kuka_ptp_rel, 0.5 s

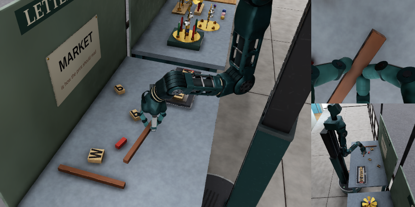R joints -50 -13 120 -29 -79 -134, 291 174 920, 1 1 -100, -100 -5 -1, 11, tips 0 -25 153, 7 4 147, -7 4 146. Torso joints 811. Base. Camera -52 845 1674, 34 -68 -65, -88 -48 4

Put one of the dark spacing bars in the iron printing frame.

PTP_REL {A1 9.38, A2 0.41, A3 1.27, A4 -11.97, A5 -24.57, A6 30.78}
GRIP(0.0)
SET_index({index_x 1.0, index_y -1.0, index_z 0.0})
SET_middle({middle_x 0.1, middle_y -1.0, middle_z 0.3})
